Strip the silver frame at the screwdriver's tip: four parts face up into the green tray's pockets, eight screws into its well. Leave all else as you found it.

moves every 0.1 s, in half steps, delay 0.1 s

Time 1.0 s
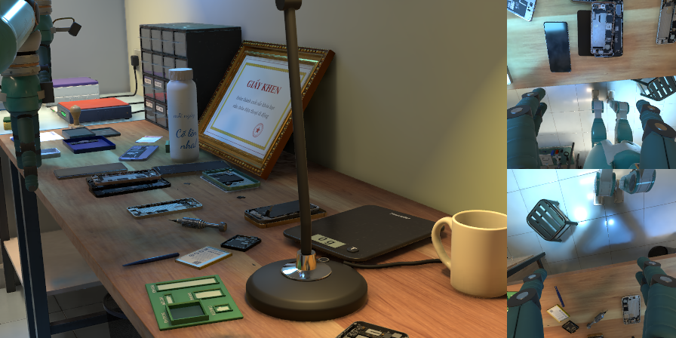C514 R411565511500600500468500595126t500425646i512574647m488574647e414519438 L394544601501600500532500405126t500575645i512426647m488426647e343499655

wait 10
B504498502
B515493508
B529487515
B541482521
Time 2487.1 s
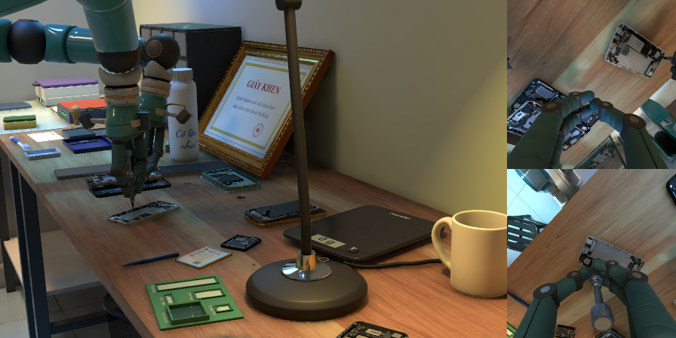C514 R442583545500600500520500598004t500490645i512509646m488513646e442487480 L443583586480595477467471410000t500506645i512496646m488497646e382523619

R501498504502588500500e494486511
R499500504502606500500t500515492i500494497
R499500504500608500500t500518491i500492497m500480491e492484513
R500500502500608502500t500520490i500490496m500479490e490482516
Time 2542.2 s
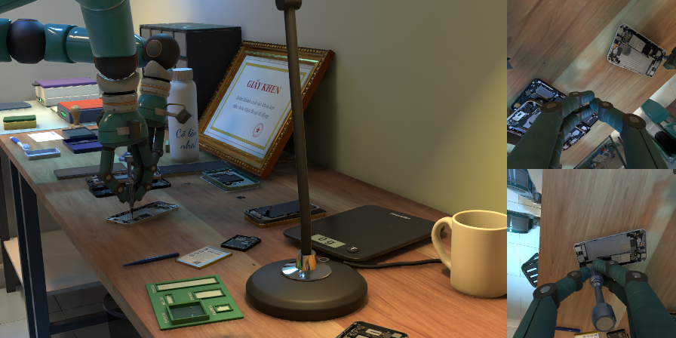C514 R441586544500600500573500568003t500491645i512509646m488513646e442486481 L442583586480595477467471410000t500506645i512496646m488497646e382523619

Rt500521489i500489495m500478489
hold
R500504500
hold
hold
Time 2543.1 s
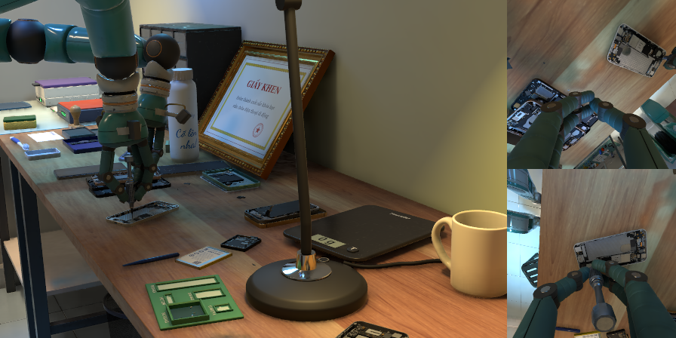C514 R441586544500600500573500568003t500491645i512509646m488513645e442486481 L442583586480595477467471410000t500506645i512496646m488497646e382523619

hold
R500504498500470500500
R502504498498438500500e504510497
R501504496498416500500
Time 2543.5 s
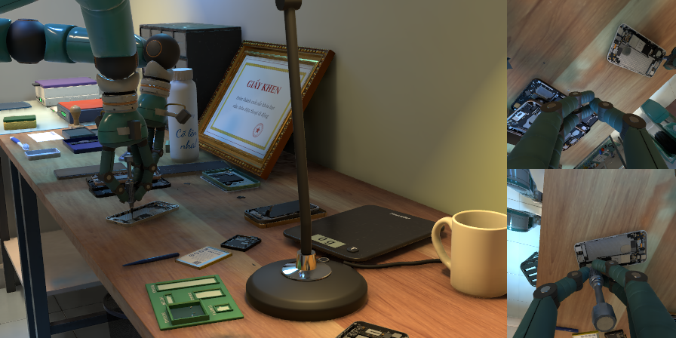C514 R441586544500600500563500578003t500491645i512509646m488513645e442487481 L442583586480595477467471410000t500506645i512496646m488497646e382523619

R501504496498402500500e507516491
R503504495498396500500
R504504497500394502500e505514493
R504504497498394502500
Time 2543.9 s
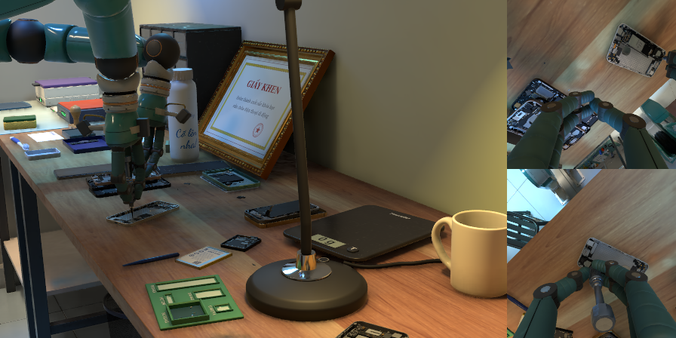C514 R441586543500600500507500600003t500491645i512509646m488513645e443489479 L443583586480595477467471410000t500506645i512496646m488497646e382523619

R504504497498394500500
R504504499500394500500e505514493
R504504499500400500500
R502504500500436500500
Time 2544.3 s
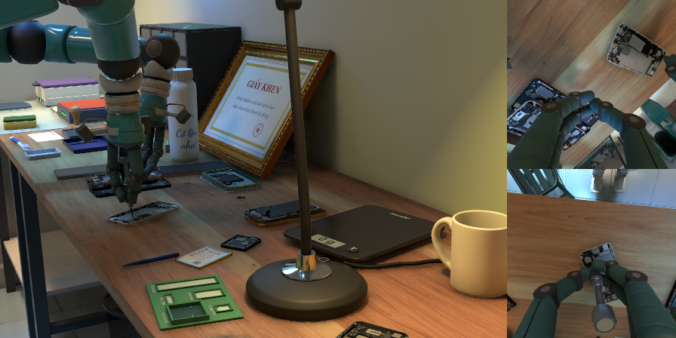C514 R442585543500600500428500570003t500491645i512509646m488513645e444493477 L443582586480595477467471410000t500506645i512496646m488497646e382523619

hold
hold
hold
hold
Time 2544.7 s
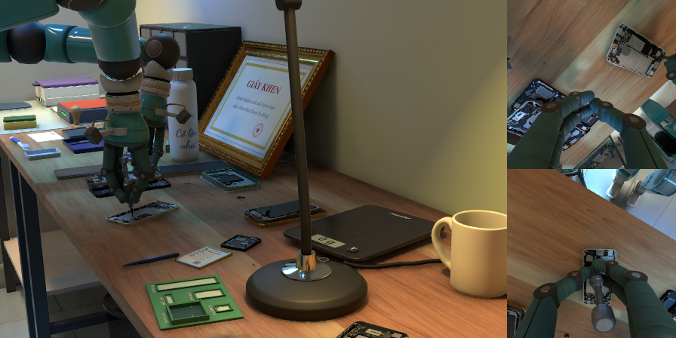C514 R442585543500600500416500555003t500491645i512509646m488513645e444493476 L442583586480595477467471410000t500506645i512496646m488497646e382523619

hold
hold
hold
hold
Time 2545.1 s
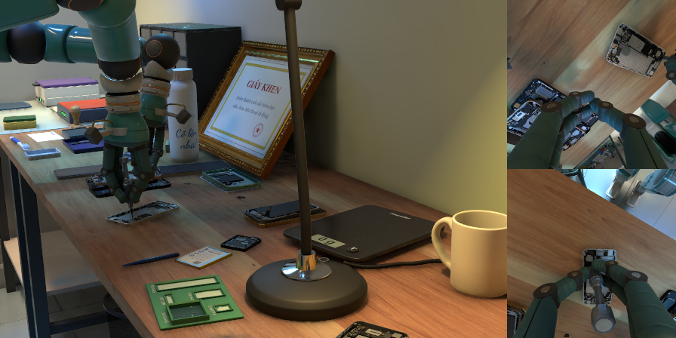C514 R442585543500600500416500555003t500491645i512509646m488513645e445493476 L442583586480595477467471410000t500506645i512496646m488497646e382523619

hold
Rt500518491i500492497m500480491
Rt500519490
Rt500517491i500493497m500481491
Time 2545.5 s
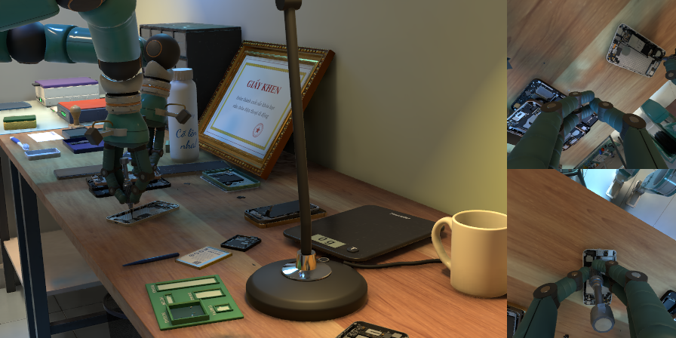C514 R442586543500600500416500555003t500491645i512509646m488513645e445493476 L442583586480595477467471410000t500506645i512496646m488497646e382523619

R500500500t500515492i500494497m500482492
R500496500t500518491i500492497m500480491
R502494500t500516492i500493497m500481492
R502494502t500514493i500495498m500483493
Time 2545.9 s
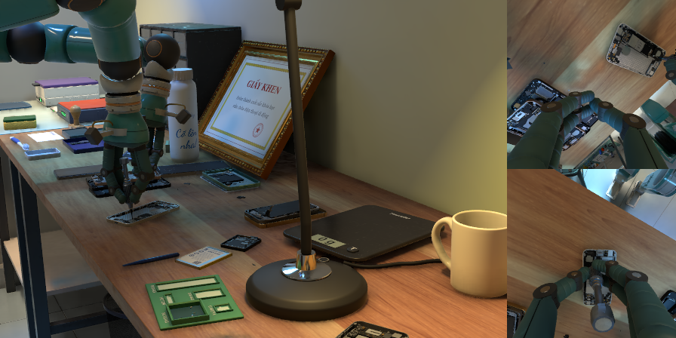C514 R442585543500600500417500555003t500490645i512509646m488513645e444493476 L443583586480595477467471410000t500506645i512496646m488497646e382523619

hold
R500502502
R500504502
R500504500
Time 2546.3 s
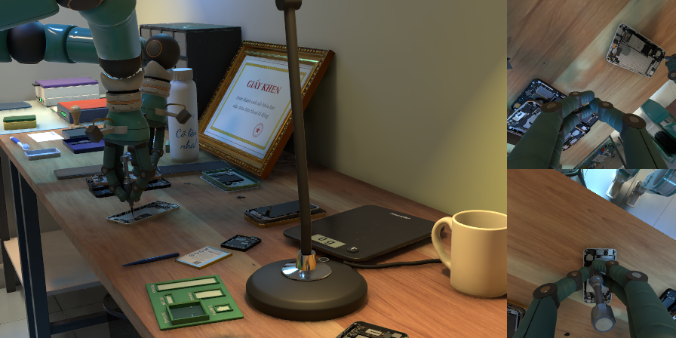C514 R443585543500600500417500555004t500490645i512509646m488513646e444493476 L443583586480595477467471410000t500506645i512496646m488497646e382523619

R500504500
R500506500
Rt500515493i500494498m500482492
Rt500518491i500492497m500480491
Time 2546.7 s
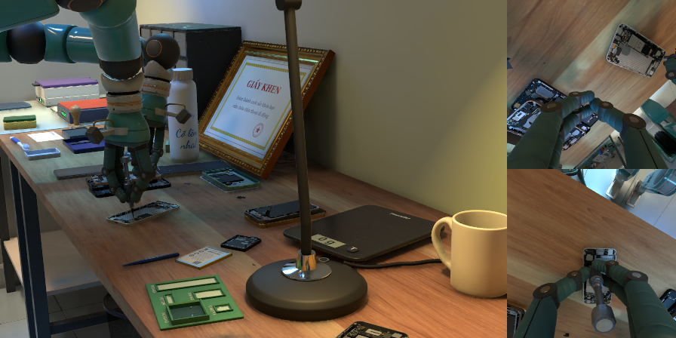C514 R443585544500600500417500555004t500490645i512509646m488513646e445493477 L442583586480595477467471410000t500506645i512496646m488497646e382523619

Rt500520490i500490496m500478490
Rt500521489m500478489
hold
hold
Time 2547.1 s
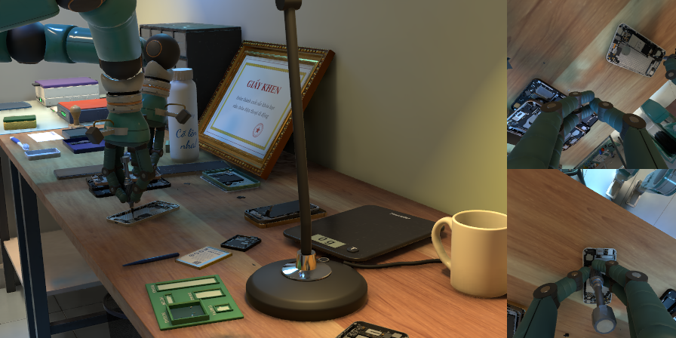C514 R443585544500600500417500555003t500491645i512509646m488513645e445493477 L442583586480595477467471410000t500506645i512496646m488497646e382523619

hold
hold
hold
hold
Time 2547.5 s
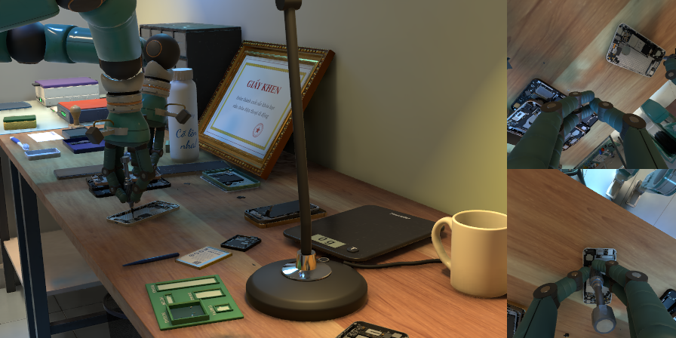C514 R443585544500600500417500555003t500491645i512509646m488513645e445493477 L442583586480595477467471410000t500506645i512496646m488497646e382523619

hold
hold
hold
hold
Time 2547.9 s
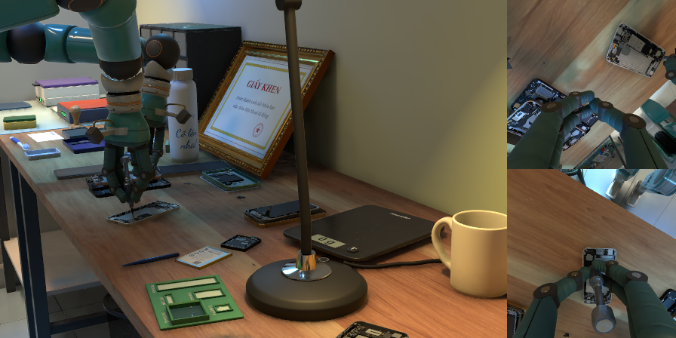C514 R443585544500600500417500555003t500491645i512509646m488513645e445493477 L442583586480595477467471410000t500506645i512496646m488497646e382523619

R500500498
R500496498
R500494500
Rt500515493i500494498m500482492
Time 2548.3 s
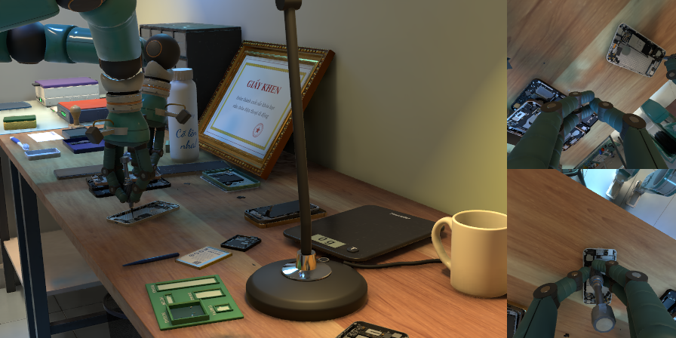C514 R443585543500600500417500555003t500491645i512509646m488513645e445493476 L443583586480595477467471410000t500506645i512496646m488497646e382523619

R498500500t500514493i500495498
R500504500
R500506500
R500504500
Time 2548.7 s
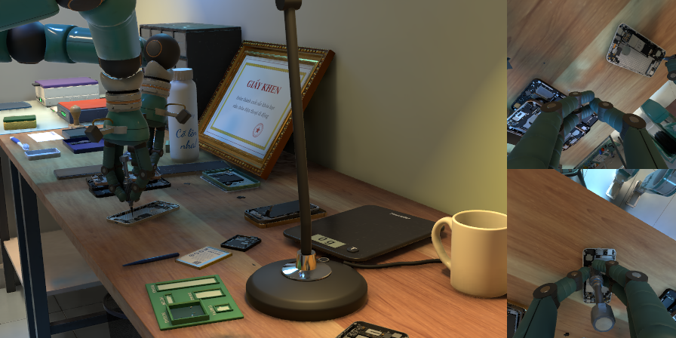C514 R443585543500600500417500555004t500490645i512509646m488513645e445493476 L443583586480595477467471410000t500506645i512496646m488497646e382523619

R500504500
hold
Rt500516492i500494497
Rt500518491i500492497m500480491
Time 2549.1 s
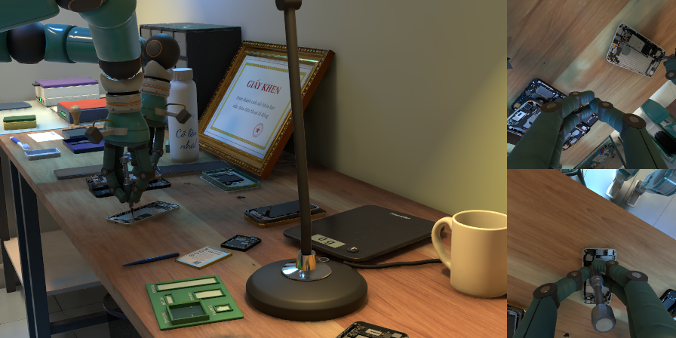C514 R443585543500600500417500555004t500490645i512509646m488513645e445493476 L442583586480595477467471410000t500506645i512496646m488497646e382523619

Rt500520490i500490496m500479490
Rt500521489m500478490
hold
hold
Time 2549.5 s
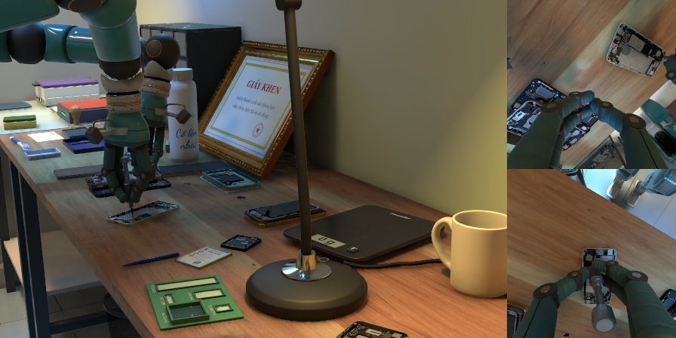C514 R443585543500600500417500555003t500491645i512509646m488513645e445494476 L442583586480595477467471410000t500506645i512496646m488497646e382523619

hold
hold
hold
hold
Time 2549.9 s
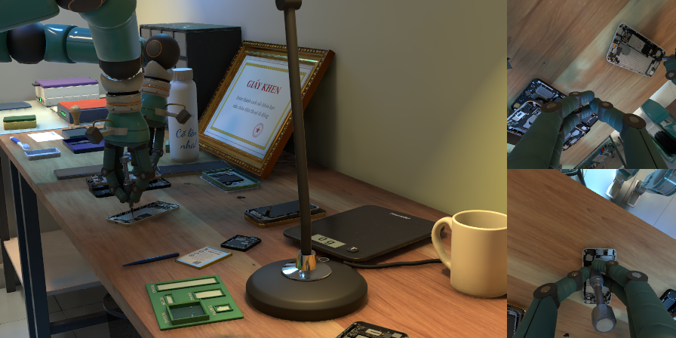C514 R443585543500600500417500555003t500491645i512509646m488513645e445494476 L442583586480595477467471410000t500506645i512496646m488497646e382523619

hold
hold
hold
R500500498
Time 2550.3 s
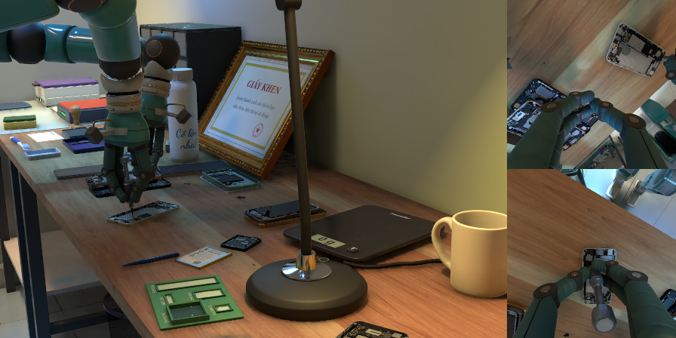C514 R443585543500600500417500555003t500491645i512509646m488513645e445494476 L442583586480595477467471410000t500506645i512496646m488497646e382523619

R500496498
R500496500t500518490i500492496m500479490
Rt500514493i500495498m500482492
hold
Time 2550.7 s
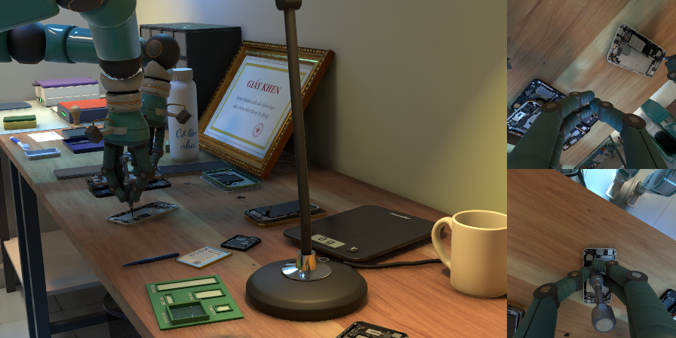C514 R443585543500600500417500555003t500491645i512509646m488513646e445493476 L443583586480595477467471410000t500506645i512496646m488497646e382523619

R500502500e498494502
R500504500
R500504500
R500506498
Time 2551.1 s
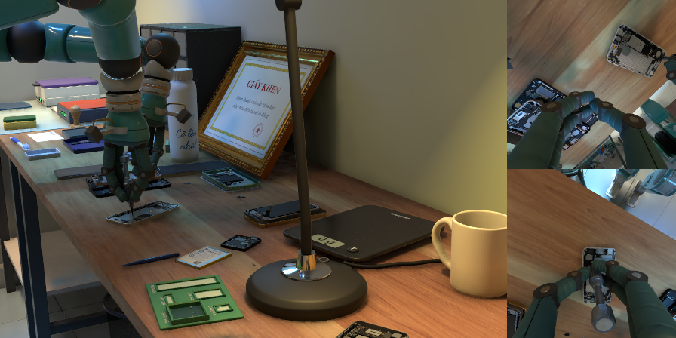C514 R443585543500600500416500555004t500490645i512509646m488513646e444492477 L443582586480595477467471410000t500506645i512496646m488497646e382522619

Rt500515493i500494498
R500504500t500517491i500492497m500480491
Rt500520490i500490496m500478490
Rt500521489i500489495m500478489
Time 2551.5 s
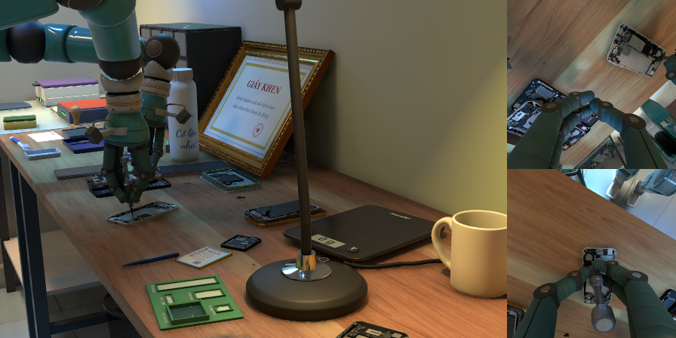C514 R442585543500600500416500555003t500491645i512509646m488513646e444493477 L442583586480595477467471410000t500506645i512496646m488497646e382523619

hold
Rt500520489
hold
R500504498
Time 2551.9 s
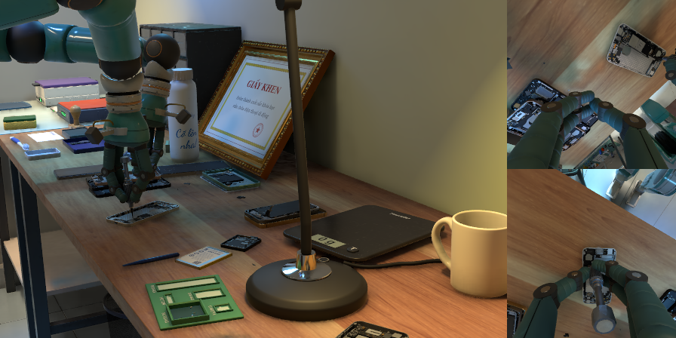C514 R442586544500600500417500555003t500491645i512509646m488513645e444493477 L442583586480595477467471410000t500506645i512496646m488497646e382523619

hold
hold
hold
hold
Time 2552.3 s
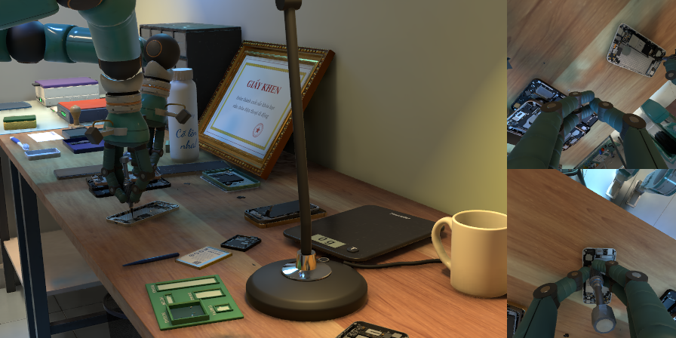C514 R442586543500600500416500555003t500491645i512509646m488513645e444493477 L442583586480595477467471410000t500506645i512496646m488497646e382523619

hold
hold
hold
R502500498
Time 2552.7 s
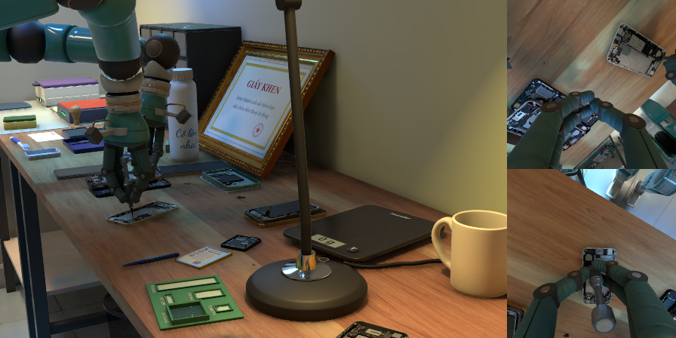C514 R442586543500600500416500555003t500491645i512509646m488513645e444493477 L442583586480595477467471410000t500506645i512496646m488497646e382523619

R502496498
R500494500
Rt500515493i500494498m500482492
Rt500514493i500495498
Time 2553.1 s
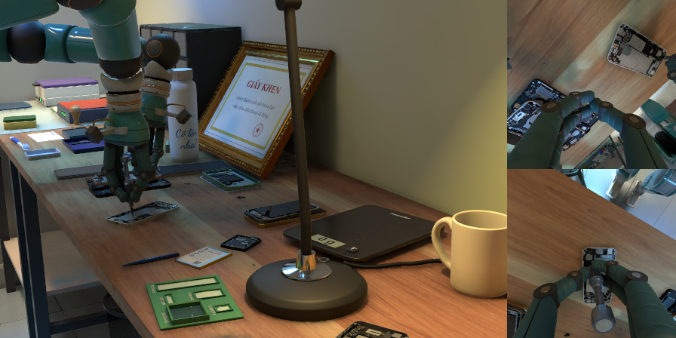C514 R443585543500600500417500555003t500491645i512509646m488513645e444492477 L443583586480595477467471410000t500506645i512496646m488497646e382523619

R500502498
hold
R500504498
hold
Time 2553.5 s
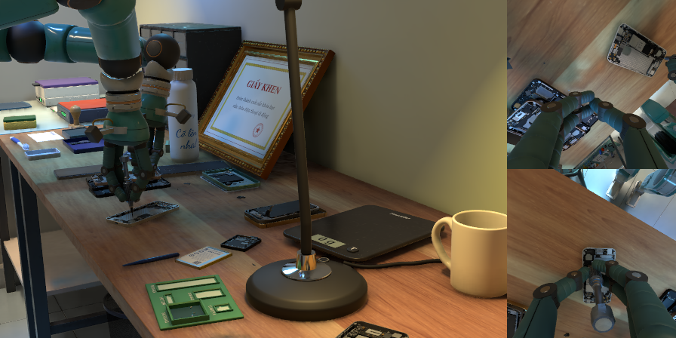C514 R443585543500600500417500555004t500490645i512509646m488513645e444493476 L443583586480595477467471410000t500506645i512496646m488497646e382523619

R500504500
R500504500
R500504500
Rt500517491i500493497m500481491
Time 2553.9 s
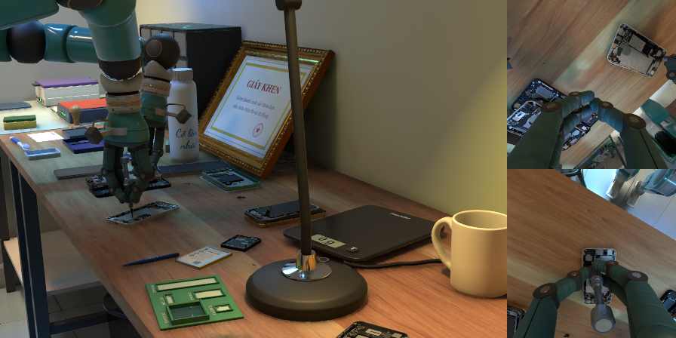C514 R442585543500600500417500555004t500490645i512509646m488513645e444493476 L442583586480595477467471410000t500506645i512496646m488497646e382522619

Rt500519490i500491496m500479490
Rt500521489i500490496m500478490
Rm500478489
hold
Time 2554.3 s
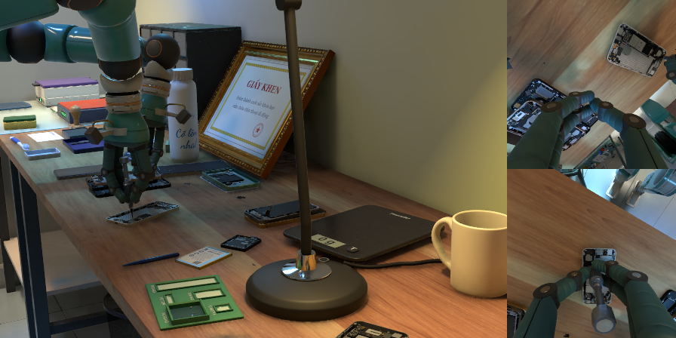C514 R442586543500600500417500555003t500491645i512509646m488513645e444493476 L442583586480595477467471410000t500506645i512496646m488497646e382523619

hold
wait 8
R500500500
R500496500
R502496498
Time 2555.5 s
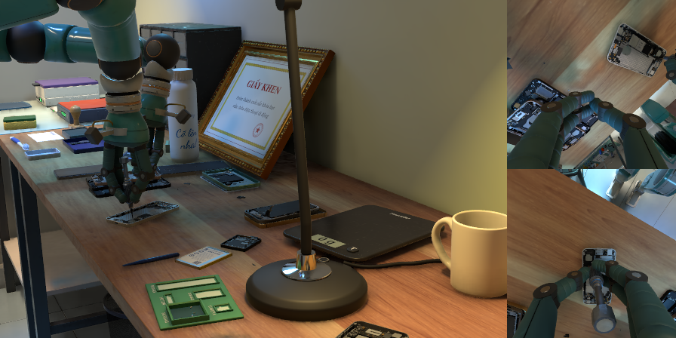C514 R442585543500600500417500555003t500491645i512509646m488513645e444493476 L443583586480595477467471410000t500506645i512496646m488497646e382523619

Rt500515493i500494498m500482492
Rt500514493i500495498
R500502500
R500504500m500483492
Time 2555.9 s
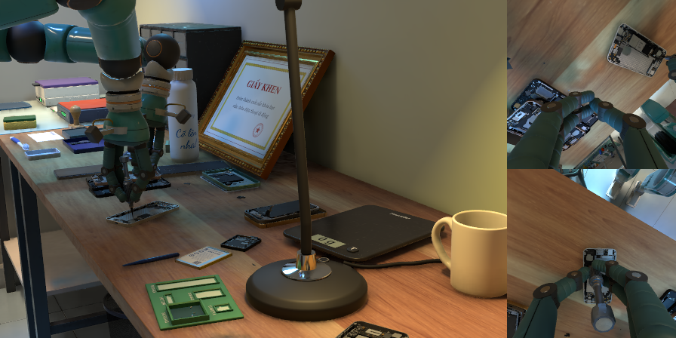C514 R443585543500600500417500555004t500490645i512509646m488513645e444493476 L443583586480595477467471410000t500506645i512496646m488497646e382523619

R500504500
R500504500
hold
R500504500t500515492i500494497m500482492
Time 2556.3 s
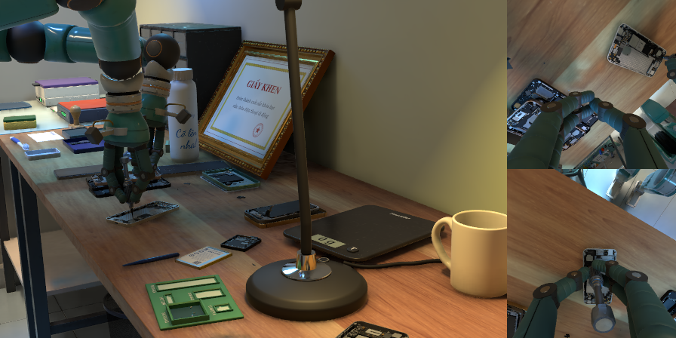C514 R443585543500600500417500555004t500490645i512509646m488513645e444493476 L442583586480595477467471410000t500506645i512496646m488497646e382522619

Rt500518491i500492497m500480491
Rt500520490i500491496m500479490
Rt500521489i500490495m500478489
hold
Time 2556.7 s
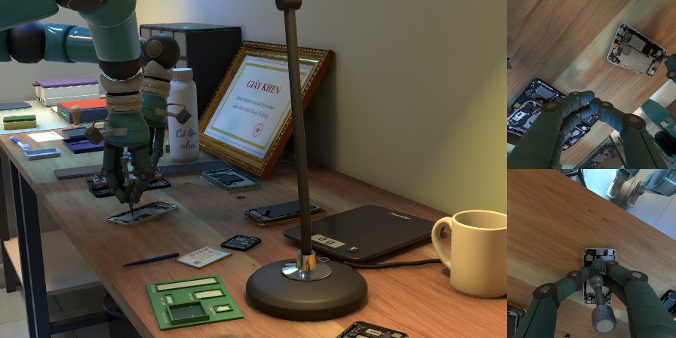C514 R443585543500600500417500555003t500491645i512509646m488513645e445493476 L442583586480595477467471410000t500506645i512496646m488497646e382523619

Ri500490496
hold
hold
hold
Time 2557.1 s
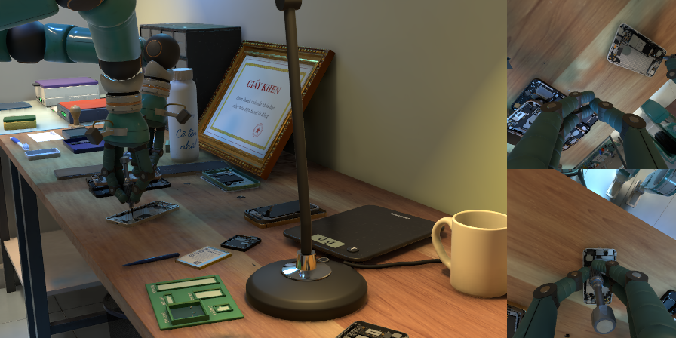C514 R443586543500600500417500555003t500491645i512509646m488513645e444493476 L442583586480595477467471410000t500506645i512496646m488497646e382523619

hold
hold
hold
hold
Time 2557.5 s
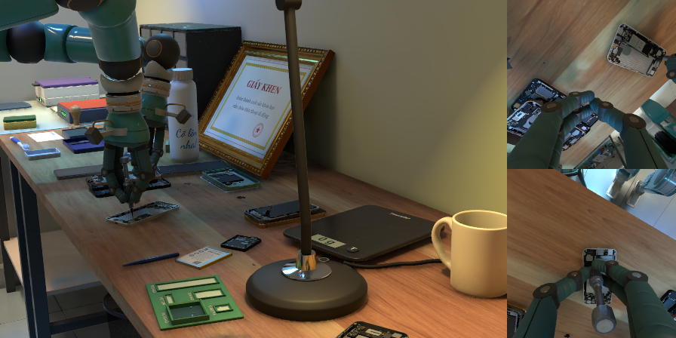C514 R443586543500600500417500555003t500491645i512509646m488513645e444493476 L442583586480595477467471410000t500506645i512496646m488497646e382523619

hold
hold
R502504500500468500500
R504504499500436500500e502508500
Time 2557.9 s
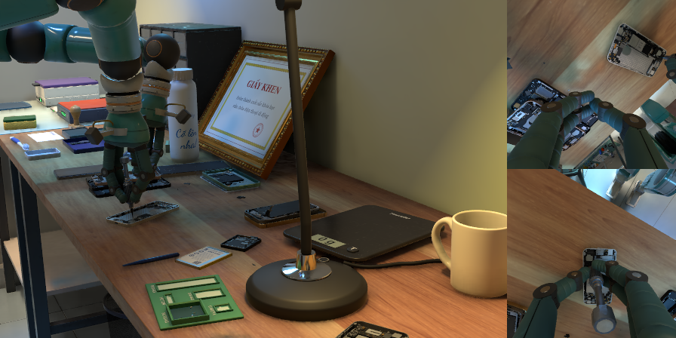C514 R443586543500600500415500553003t500491645i512509646m488513645e445494476 L442583586480595477467471410000t500506645i512496646m488497646e382523619

R504504501498414500500
R502504502498402500500e502512502
R502504502500394500500
R502504502500392500500e502508502
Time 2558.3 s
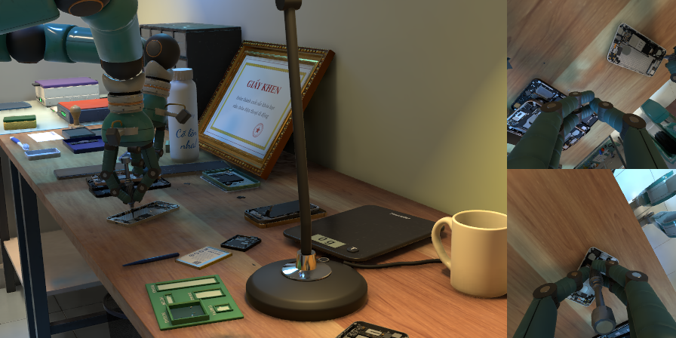C514 R443586543500600500400500501003t500491645i512509646m488513645e445495476 L442583586480595477467471410000t500506645i512496646m488497646e382523619

R501504504500394500500
R501504504498394500500
R501504504498394500500e503514504
R498504502500400500500
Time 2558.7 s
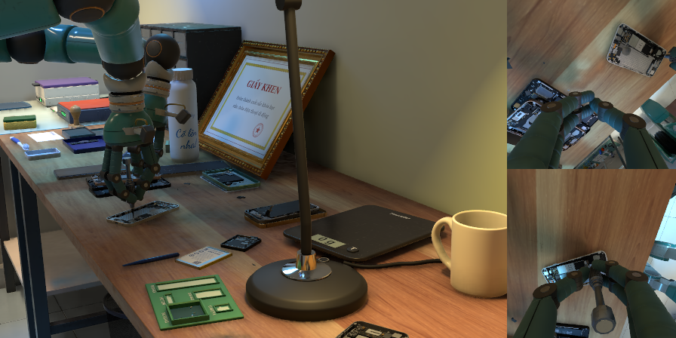C514 R444585544500600500428500431003t500491645i512509646m488513645e446497475 L442583586480595477467471410000t500506645i512496646m488497646e382523619

R498504502500436500500
R500504500500474500500
hold
hold
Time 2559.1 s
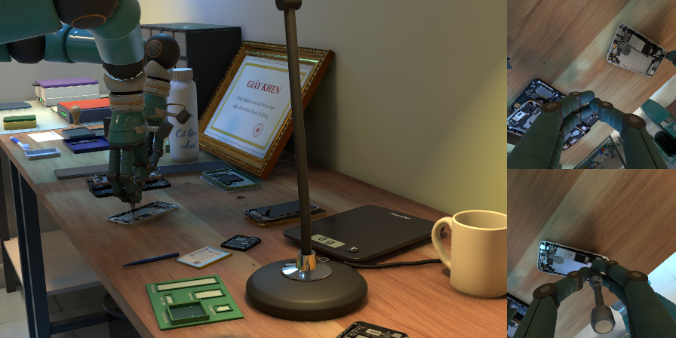C514 R444585544500600500468500405003t500491645i512509646m488513645e446499475 L442583586480595477467471410000t500506645i512496646m488497646e382523619

hold
hold
hold
hold
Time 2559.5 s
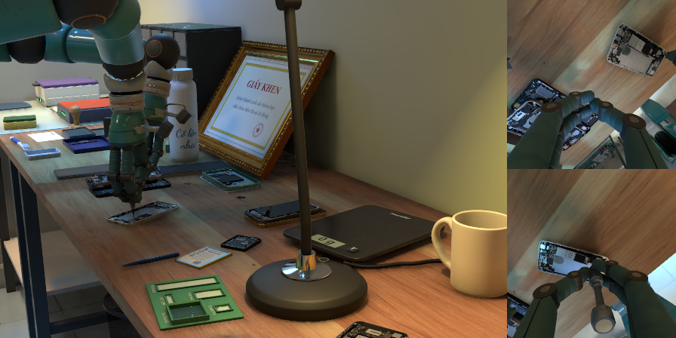C514 R444585544500600500468500405003t500491645i512509646m488513645e446499475 L442583586480595477467471410000t500506645i512496646m488497646e382523619

hold
hold
hold
hold
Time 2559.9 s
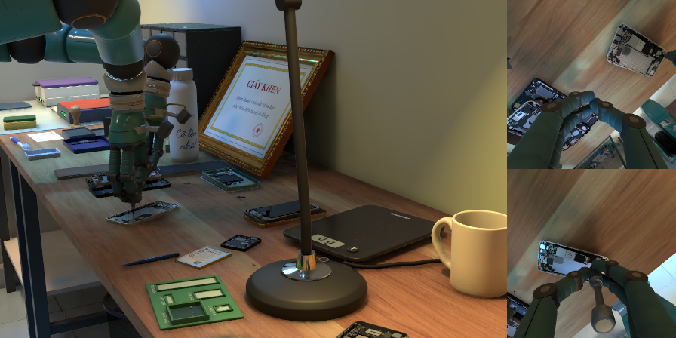C514 R444585544500600500468500405003t500491645i512509646m488513645e446499475 L442583586480595477467471410000t500506645i512496646m488497646e382523619

hold
R500500500
R500496500
R500496500t500518491i500492497m500479491
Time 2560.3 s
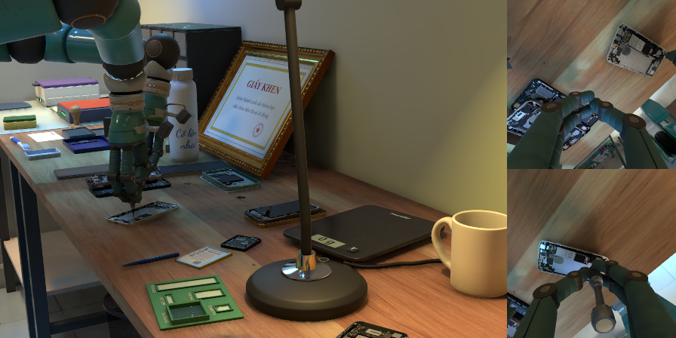C514 R444585544500600500468500405003t500491645i512509646m488513645e446499475 L443583586480595477467471410000t500506645i512496646m488497646e382523619

Rt500514493i500495498m500483492
R498500500
R498502500
R500504500e499494504
